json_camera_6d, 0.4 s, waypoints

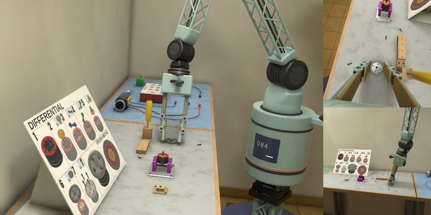R 41 111 1629, -11 99 -6, -99 -10 10, 50. Base. Camera 584, 7 -96 -28
{"arm": {"position": [0.041, 0.111, 1.629], "rotation": [-0.095, -0.072, -0.993, -0.989, -0.103, 0.102], "gripper": 0.050}, "base": [0.000, 0.000, 0.000]}

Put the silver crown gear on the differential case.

{"arm": {"position": [0.038, 0.088, 1.585], "rotation": [-0.144, -0.070, -0.987, -0.983, -0.104, 0.150], "gripper": 0.041}, "base": [0.000, 0.000, 0.000]}
